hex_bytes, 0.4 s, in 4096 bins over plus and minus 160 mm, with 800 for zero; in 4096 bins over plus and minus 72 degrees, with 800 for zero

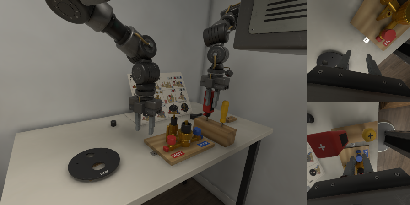R 264 203 699, 0 100 0, 64 0 -76, 23. L -23 273 561, 0 100 0, 86 0 -51, 47. Base. Camera 386, 1 29 96, 100 -4 0

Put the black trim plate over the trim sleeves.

800800800800800800CA83796EB8E08087FA928897800800800
